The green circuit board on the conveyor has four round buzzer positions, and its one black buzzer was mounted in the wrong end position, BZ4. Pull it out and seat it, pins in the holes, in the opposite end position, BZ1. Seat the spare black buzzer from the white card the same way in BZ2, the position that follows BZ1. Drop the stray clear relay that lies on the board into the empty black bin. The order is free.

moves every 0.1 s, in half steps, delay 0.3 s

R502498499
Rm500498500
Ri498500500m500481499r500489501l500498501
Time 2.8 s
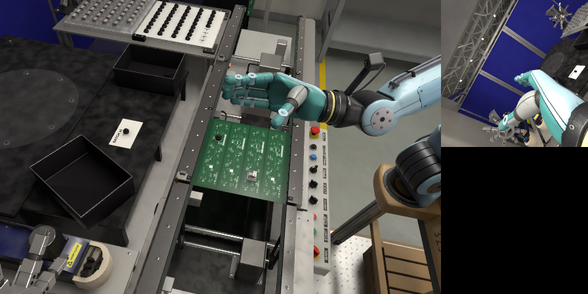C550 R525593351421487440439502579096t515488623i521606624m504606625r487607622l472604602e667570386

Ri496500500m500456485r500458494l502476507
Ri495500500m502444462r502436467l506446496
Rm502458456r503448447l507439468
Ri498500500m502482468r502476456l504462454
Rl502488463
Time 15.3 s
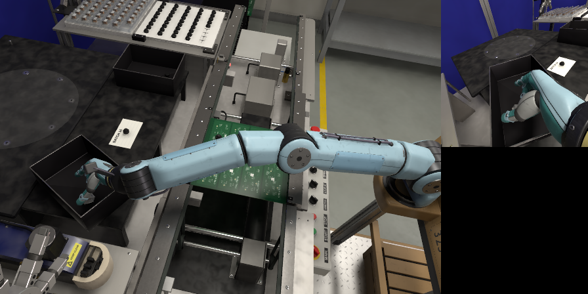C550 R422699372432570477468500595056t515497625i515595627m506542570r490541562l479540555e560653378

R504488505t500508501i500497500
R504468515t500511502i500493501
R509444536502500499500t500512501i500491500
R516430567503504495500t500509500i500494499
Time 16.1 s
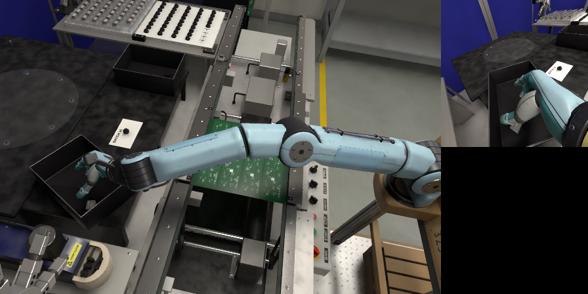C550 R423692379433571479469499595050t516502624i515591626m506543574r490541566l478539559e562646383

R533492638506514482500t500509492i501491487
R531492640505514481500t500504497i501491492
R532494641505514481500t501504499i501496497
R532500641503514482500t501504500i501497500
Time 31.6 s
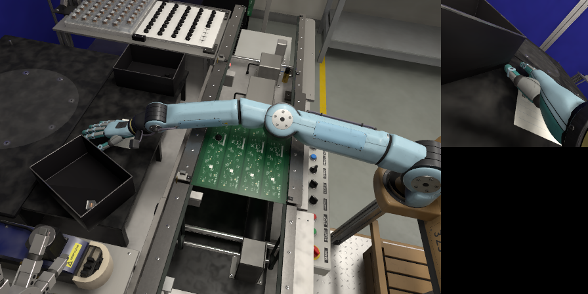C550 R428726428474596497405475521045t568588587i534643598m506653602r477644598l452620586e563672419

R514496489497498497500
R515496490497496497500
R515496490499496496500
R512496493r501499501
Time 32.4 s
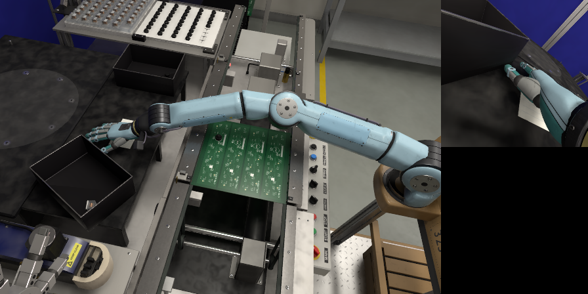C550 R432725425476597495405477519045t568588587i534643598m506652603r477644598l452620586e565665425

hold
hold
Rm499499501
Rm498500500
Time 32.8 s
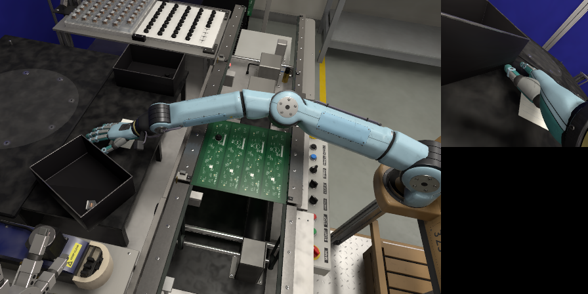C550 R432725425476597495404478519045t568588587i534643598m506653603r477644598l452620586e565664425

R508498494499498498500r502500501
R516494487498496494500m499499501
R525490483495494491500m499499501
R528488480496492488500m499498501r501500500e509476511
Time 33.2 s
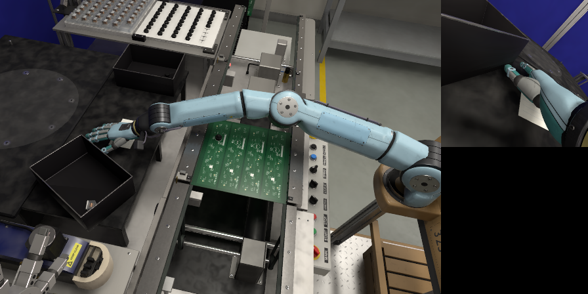C550 R432725425476597495404477519045t568588587i534643598m506654602r477644598l452620586e565664425

R530486480494490489500m499498502
R529486479496490488500
R531486478493490488500m499498502
R530486476494490487500
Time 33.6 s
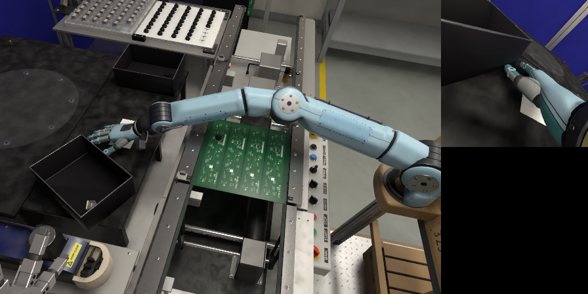C550 R435725423480598493403481517045t568588587i534643598m505653602r478644598l452620586e566662427

R531486478494490487500m500499501
R530486480496490488500m500499502
R532486482494490489500m500500501r501501498
R533488484494490489500
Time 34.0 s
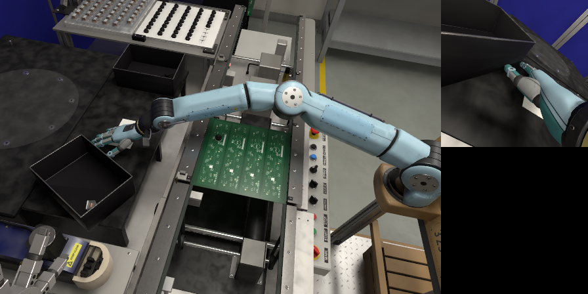C550 R440723419487598489401488512044t568588587i534643598m505652604r478644599l452620586e568658430

R537490488
R541494490497496493500r500502497
R542494489m500499500r500502496
R544496490r500502496
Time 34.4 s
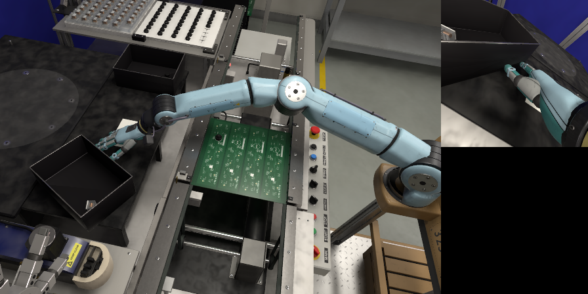C550 R444721417492599486401493507044t568588587i534643598m505652604r478643600l452620586e570656432

R539498491r500503494
R531498493r500503495
R520488496m500501500r499504494
R509472495r499503496
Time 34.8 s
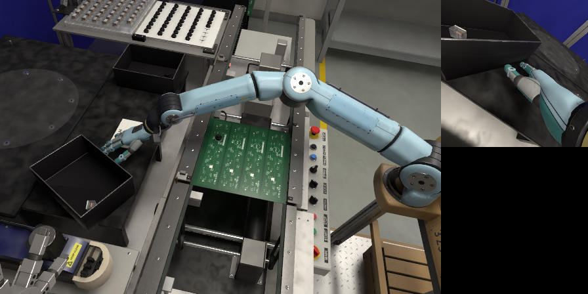C550 R450720415495599484400496506044t568588587i534643598m506652604r478643600l452620586e573651436

R502460499498504501500r499502497
R498454501497512503500
R498454504495524504500
R495456504491534505500
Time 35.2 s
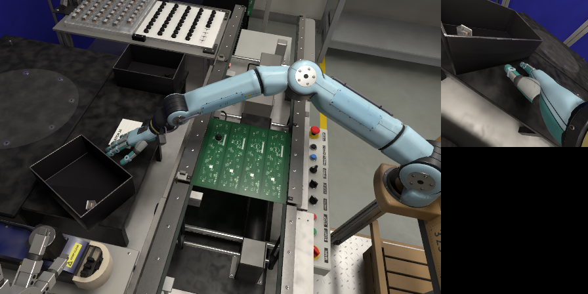C550 R454719414496599484400497506045t568588587i534643598m506653603r478644599l452620586e576647439

R492458506489542506500e504440461
R488462510488546507500
R486466514489548509500
R484468518491548508500
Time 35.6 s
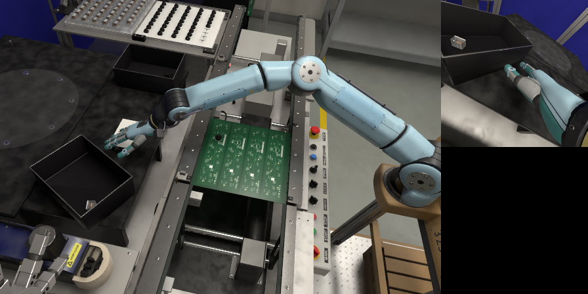C550 R453713415493598482401495516045t568588587i534643598m506653603r477643600l452620586e577642437

R484474518491550508500
R482478519489550509500
R481482521489550509500
R481482521489550509500
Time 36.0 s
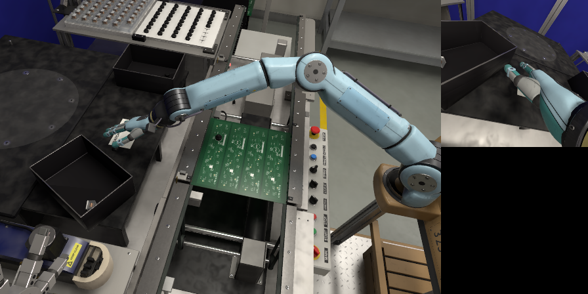C550 R450707417483596479410493543045t568588587i534643598m506653603r477643600l452620586e576632428

R480484519491548508500
R480486519491548508500
R475488520491548508500
R474492519488550507500
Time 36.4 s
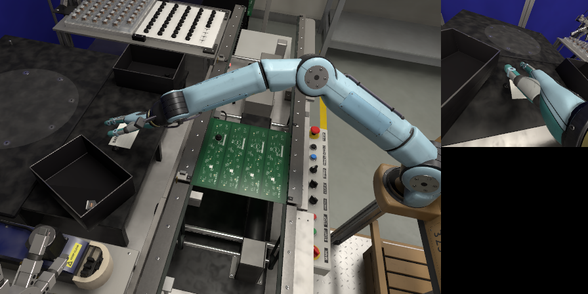C550 R447705420474594479423493563045t569588587i534643598m506653603r477643600l452620586e575630422

R470494517488550507500
R469496515489550509500
R466498512491546508500
R468502508492540506500
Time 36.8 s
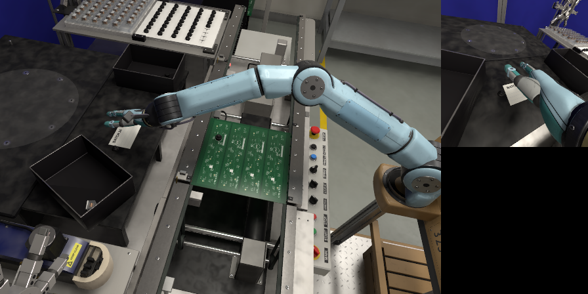C550 R442703424464592482445495584045t569588587i534643598m506653603r477643600l452620586e570634414

R472502507494532505500
R480502504495524504500
R487500503497516503500
R494500502
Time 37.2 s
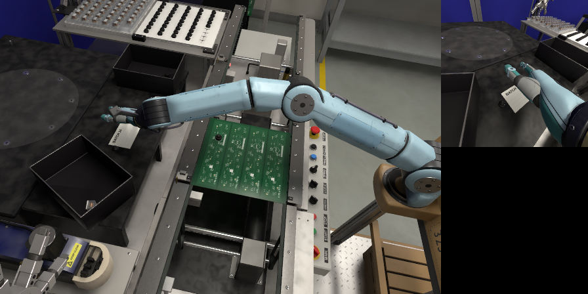C550 R437703426457589486467499594045t569588587i534643598m506653603r477643600l452620586e564644407

hold
hold
hold
Rm500500499r500503497l500501499
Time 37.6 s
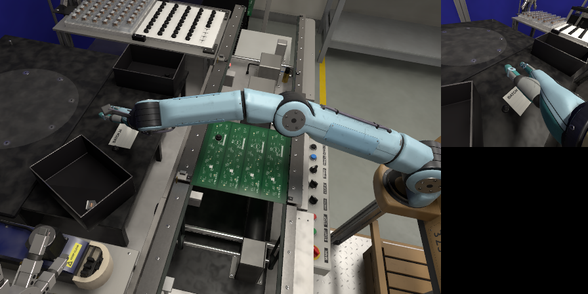C550 R434704427455588488475500597045t569588587i534643598m506653603r477643600l452620586e562650405

Rt502497502i498498503m500499500r500502497
Rt506475516i493490511m499473518r501490509l500499501
Rt492442533i488477520m498427520r505450523l505478515
Rt459416535i486471521m500400487r510409503l519438514
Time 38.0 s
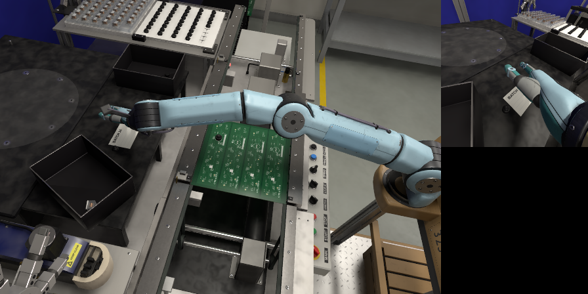C550 R434704427455588489476500597044t569588587i534642598m506652604r477644599l451621586e562650404

Rt446429522i490474515m502421456r511412463l526423482
Rt454455505i493484507r508448446l519443458
Rt481479497
Rt491490497m500498493l504499483
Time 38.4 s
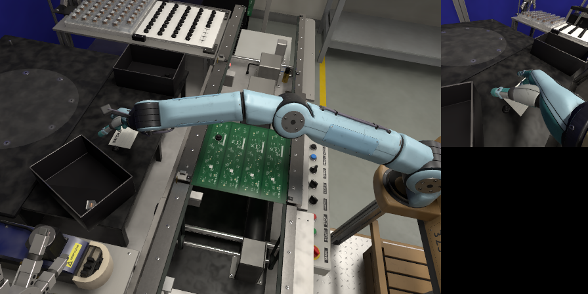C550 R434704427455588489476500597053t551521624i520617619m504561612r485571616l465578604e562650404

Rm500500495r500500496l501500496
R500498497500498500500t496505501i500491502r500500499
R498504491497494500500t499510501i500488502l500500499
R496510483496490498500t500512501i500486502
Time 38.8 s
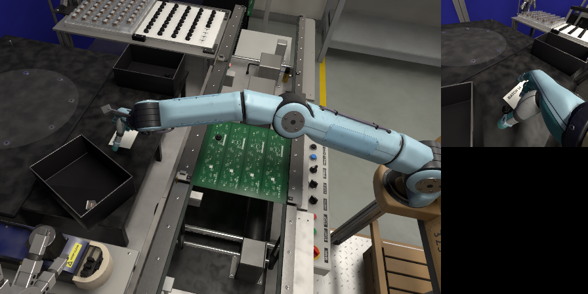C550 R434704427455588489476500597070t518489624i515606623m506543577r490540567l479539561e562650404

R495516478495486497500t500510499i500488495
R493520475492482496500t500509494i500489490
R492524478491480495500t499511487i500490485
R495526484491480495500t500511484i501491487
